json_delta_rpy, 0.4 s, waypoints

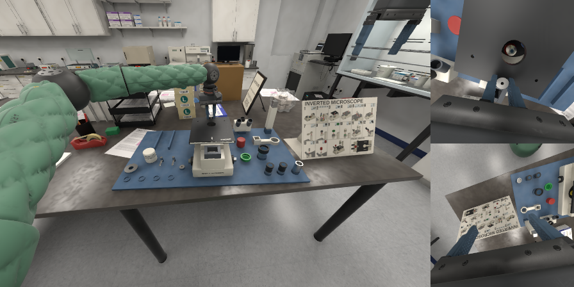R 678 -528 1377, 0 0 -100, 0 100 0, 110. L 856 0 1069, 0 0 -100, -17 98 0, 23. Base. Head -1 36. Camera 151 -7 1416, 80 -2 -60, -3 -100 0

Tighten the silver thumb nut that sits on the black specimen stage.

{"right": {"position": {"x": -0.1, "y": 0.0, "z": 0.0}, "rotation": {"roll": -0.1, "pitch": -0.1, "yaw": 0.0}}, "left": {"position": {"x": 0.3, "y": 0.5, "z": 0.4}, "rotation": {"roll": 0.4, "pitch": 0.3, "yaw": -51.7}, "grip": 0.00}, "base": {"forward": 0.1, "left": 0.2, "turn_left": 0.0}}
